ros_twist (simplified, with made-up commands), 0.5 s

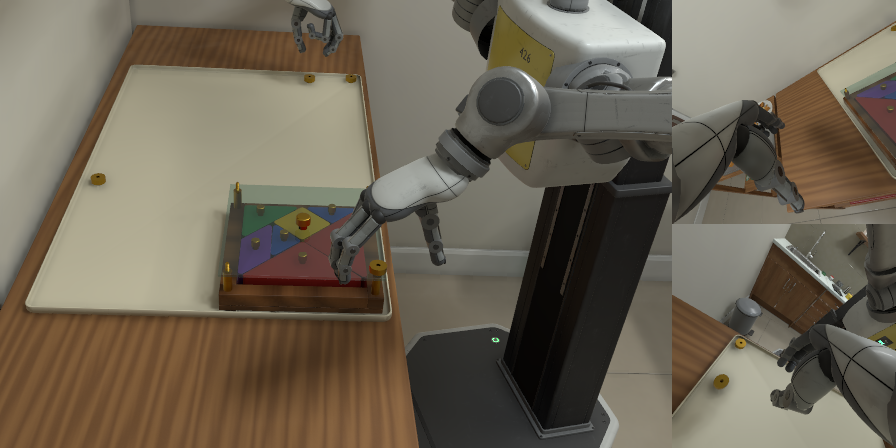R 360 -488 123, -1 1 -100, -95 31 1, 37, tips 14 24 134, 25 77 135, 7 78 135, -11 43 71. L 472 422 234, 0 0 -100, -100 0 0, 104, tips 9 10 133, 25 -112 135, 6 -113 135, -11 -113 131. Base. Camera 750 1144 810, -23 -79 -57, -97 24 6

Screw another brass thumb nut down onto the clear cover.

right_twist: {linear: {x: -0.018, y: -0.126, z: -0.089}, angular: {x: 0.00, y: 0.00, z: 0.09}}
right_gripper: {position: 0.037}
right_thumb: {thumb_x: 0.000, thumb_y: 0.000, thumb_z: 0.000}
right_index: {index_x: 0.000, index_y: 0.000, index_z: 0.000}
right_middle: {middle_x: 0.000, middle_y: 0.000, middle_z: 0.000}
right_ring: {ring_x: 0.000, ring_y: 0.000, ring_z: 0.000}
left_twist: {linear: {x: 0.000, y: -0.001, z: 0.000}, angular: {x: 0.00, y: 0.00, z: 0.00}}
left_gripper: {position: 0.104}
left_thumb: {thumb_x: 0.000, thumb_y: 0.000, thumb_z: 0.000}
left_index: {index_x: 0.000, index_y: 0.000, index_z: 0.000}
left_middle: {middle_x: 0.000, middle_y: 0.000, middle_z: 0.000}
left_ring: {ring_x: 0.000, ring_y: 0.000, ring_z: 0.000}
cmd_vel: {linear: {x: 0.000, y: 0.000}, angular: {z: 0.000}}
